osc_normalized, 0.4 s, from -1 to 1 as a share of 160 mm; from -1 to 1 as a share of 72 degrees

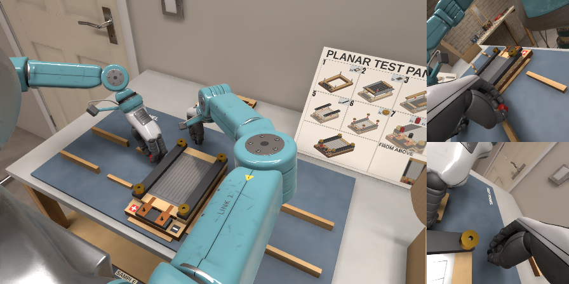R 633 40 29, 0 0 -100, 65 76 0, 10, tips 15 32 125, 24 57 126, 6 57 126. L 507 117 33, 0 0 -100, 16 99 0, 12, tips 16 -36 122, 24 -63 124, 5 -62 123. Base. Camera 64 -313 614, 66 35 -67, 47 -88 0

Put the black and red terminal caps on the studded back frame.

[-0.001, 0.000, 0.023, 0.000, 0.000, 0.000, 1.00, 0.005, 0.072, -0.014, -0.003, -0.047, -0.009, 0.001, 0.006, -0.009, -0.002, -0.001, 0.001, 0.000, 0.000, 0.000, 0.74, 0.000, 0.000, 0.000, 0.000, 0.000, 0.000, 0.000, -0.007, 0.002, 0.000, 0.000, 0.000]
